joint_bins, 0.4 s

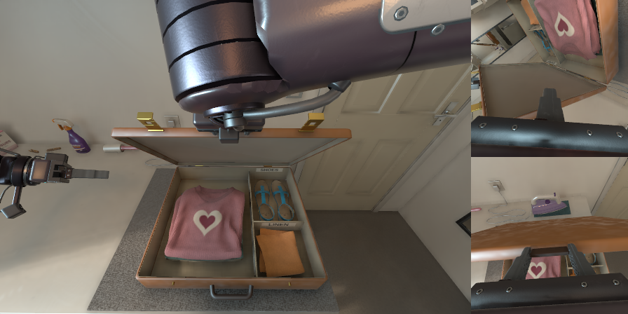R joints 154 11 -107 111 -71 14 9, 474 13 498, 69 0 -72, 0 -100 0, 60. L joints 128 96 -120 98 -59 51 -89, 471 359 358, 36 -82 -45, 52 57 -63, 0. Torso joints 764. Base. Head 0 40. Camera 138 3 705, 76 0 -65, 0 -100 0

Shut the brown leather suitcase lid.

120 125 119 112 133 123 115 115 128 128 128 128 128 128 128 6 128 106 128 128 128 128
